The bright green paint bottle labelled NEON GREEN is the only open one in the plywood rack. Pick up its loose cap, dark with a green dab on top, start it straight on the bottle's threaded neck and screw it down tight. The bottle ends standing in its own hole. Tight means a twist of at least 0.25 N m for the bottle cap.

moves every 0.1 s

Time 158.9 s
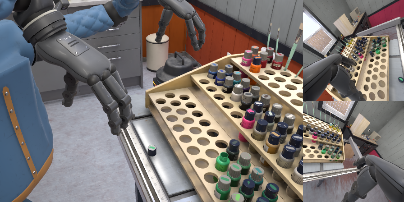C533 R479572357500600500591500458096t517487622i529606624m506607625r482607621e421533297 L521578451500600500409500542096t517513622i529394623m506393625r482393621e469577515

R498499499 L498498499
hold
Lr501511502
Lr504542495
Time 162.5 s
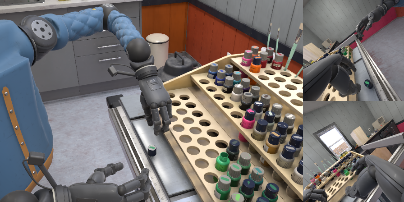C533 R492617363549520585587495451046t517516623i526578624m506579624r485579621e388642296 L505630420507599486455516588037t517480623i526426624m506426624r487460567e461581520

R504521502515501491500e477526536 L495511492499505499500
R503519502513501492500e482518529 L496507496
R501513502509501494500e489512522 L498503499
R500506501505501497500e495506512 L498501500
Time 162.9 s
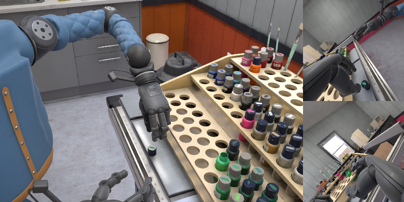C533 R494623364551502586586494449046t517516623i526578624m506579624r485579621e380650308 L504633419507599485458517589037t517480623i526426624m506426624r487460567e462584519

Re499502504
L499499499
hold
hold
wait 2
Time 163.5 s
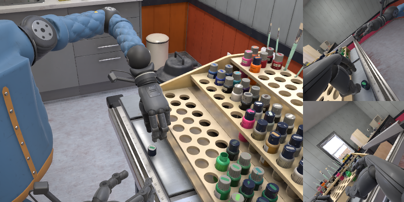C533 R494624364552500585585495448046t517516623i526578624m506579624r485579621e379651310 L504634418507599485458517589037t517480623i526426624m506426624r487460567e463584519

L498498500
R498497499 L497497500
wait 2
R498498500
hold
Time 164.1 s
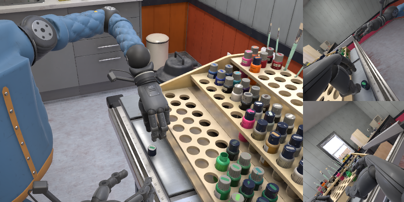C533 R493623364552500585585495448046t517516623i526578624m506579624r485579621e379651310 L503633419507599485458517589037t517480623i526426624m506426624r487460567e462584519

L498500499i500499500
L497508498i500500501
L496517497t500499500i500502500m500502500
L496524498t500493499r500500499
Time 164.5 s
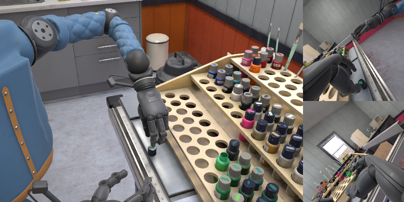C533 R493623364552500585585495448046t517516623i526578624m506579624r485579621e379651310 L503639418507599485458517589036t517480623i526427625m506427624r487460567e463585519

L497525499t500499500
L498522499t500493499i500504499m500503499
L498516499t500502500i500501500m500500501
L498508500t500502501r500500501
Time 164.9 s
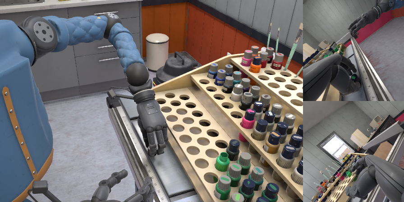C533 R493623364552500585585495448046t517516623i526578624m506579624r485579621e379651310 L502648418507599485458517589030t517476623i526429624m506429624r487460566e463589518

Li500498501m500499501
hold
L499498499t500497500i500502500m500503500
Lt500494500i499505500m500506500
Lt500494500i499505500
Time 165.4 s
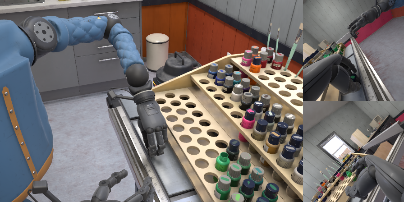C533 R493623364552500585585495448046t517516623i526578624m506579624r485579621e379651310 L502648418507599485458517589027t517475624i526431625m506432625r487460567e463590518

Lt500495500i500505500m500506500
Lt500496500i499505500m500506500
Lt500500499i499506500m500501500
Lt500498499i500501499m500502499
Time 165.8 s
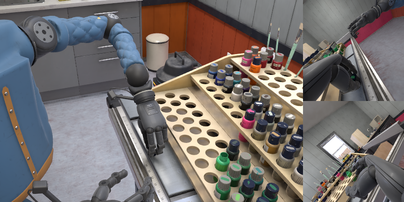C533 R493623364552500585585495448046t517516623i526578624m506579624r485579621e379651310 L502648418507599485458517589021t517473624i525435625m506435625r487460567e463590518

Lt501483495i500507497m500508496r500500498
Lt503469489i499512496m500514494r500500497
Lt503470489i499513496
Lr500500497
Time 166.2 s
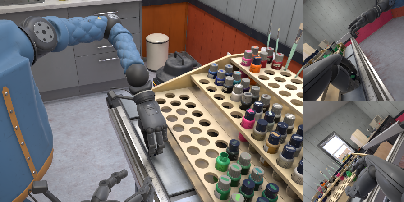C533 R493623364552500585585495448046t517516623i526578624m506579624r485579621e379651310 L502648418507599485458517589017t517469623i525436624m506436624r487460564e463590518

Li499514495m500514494r500500497
Lt503472489i499515495r500500497
Lr500500497
hold
L499497500t504471488r500500497
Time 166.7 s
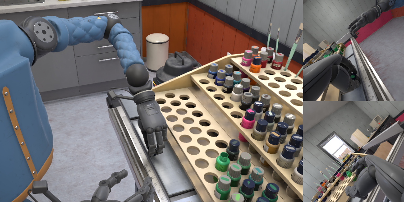C533 R493623364552500585585495448046t517516623i526578624m506579624r485579621e379651310 L502648418507599485458517589017t517470623i525436624m506437624r487460560e463590518

L499488500
L498476499
L498465499500496500500r500499498
L499457499500492500500
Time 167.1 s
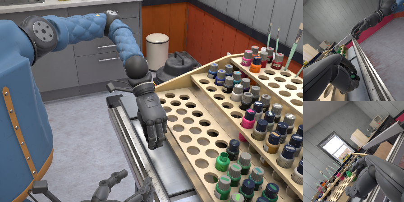C533 R493623364552500585585495448046t517516623i526578624m506579624r485579621e379651310 L502639418508599485456517588016t517469623i525436624m506437624r487459558e463586519

L502454497500486500500
L508455493500481499500t504470487i499516494m500515493r500498499
L517463485500477499500t504468486i499517494m500516493e526521476
L526474479499475499500t505465484i498519493m500518492e535529462
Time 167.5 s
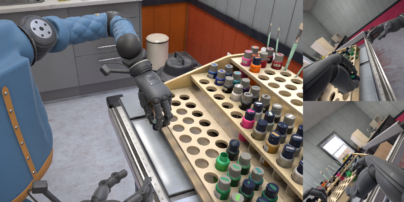C533 R493623364552500585585495448046t517516623i526578624m506579624r485579621e379651310 L507621415512598487434517573016t517469623i525436624m506437624r486457556e468588514

L532485475499476498500t505463482i498520492m500519491
L534493473500478498500
L534498472500479498500
L534499472500479498500
